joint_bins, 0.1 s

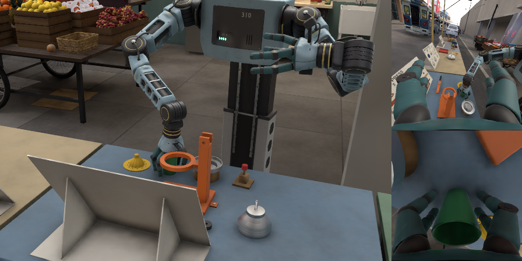R joints 63 21 -102 80 -112 72 -84, 424 -94 19, -6 -10 -99, 86 -50 0, 71, tips 18 -44 131, 19 43 131, -19 43 131, -19 -44 131. L joints 49 42 -10 71 -53 92 -141, 546 245 494, 10 -99 -7, -97 -12 19, 112, tips 19 66 131, 19 -66 131, -19 -66 131, -19 66 131. Torso joints 834. Base. Camera 1520 564 719, -82 -42 -40, -47 88 3

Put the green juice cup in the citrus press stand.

129 135 129 137 125 123 130 142 128 128 128 128 128 128 128 128 128 128 128 128 128 128 128 128 128 128 128 255 128 128 128 128 128 128 128 128 128 128 128 128 128 128 128 128
